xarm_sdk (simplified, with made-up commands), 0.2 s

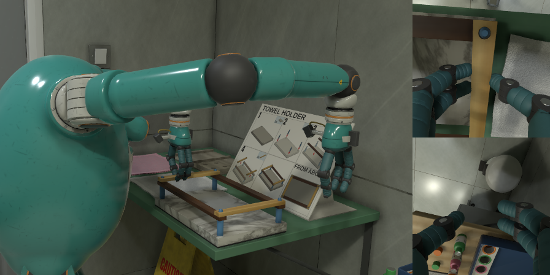R 524 -397 178, 1 0 -100, 87 50 1, 38, tips 0 -28 145, 12 27 147, -12 27 147. L 312 74 91, -1 -1 -100, -22 98 -1, 17, tips 0 17 145, 12 -17 146, -12 -17 146. Base. Camera -116 -1298 507, 34 92 -21, 94 -34 3
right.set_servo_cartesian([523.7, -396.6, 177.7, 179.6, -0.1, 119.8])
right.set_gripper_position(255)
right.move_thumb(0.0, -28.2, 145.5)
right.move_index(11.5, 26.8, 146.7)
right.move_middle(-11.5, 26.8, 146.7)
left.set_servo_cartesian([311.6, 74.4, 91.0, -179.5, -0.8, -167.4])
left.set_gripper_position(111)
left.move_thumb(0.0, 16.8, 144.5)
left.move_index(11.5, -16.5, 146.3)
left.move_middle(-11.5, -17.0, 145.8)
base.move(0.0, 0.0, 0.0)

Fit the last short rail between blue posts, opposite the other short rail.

right.set_servo_cartesian([523.7, -396.4, 177.5, 179.6, -0.1, 119.8])
right.set_gripper_position(414)
right.move_thumb(0.0, -39.8, 145.3)
right.move_index(11.5, 38.7, 146.5)
right.move_middle(-11.5, 38.7, 146.5)
left.set_servo_cartesian([311.7, 74.2, 86.8, -179.4, -0.8, -167.4])
left.set_gripper_position(19)
left.move_thumb(0.0, 15.4, 144.0)
left.move_index(11.5, -15.0, 145.8)
left.move_middle(-11.5, -16.0, 145.3)
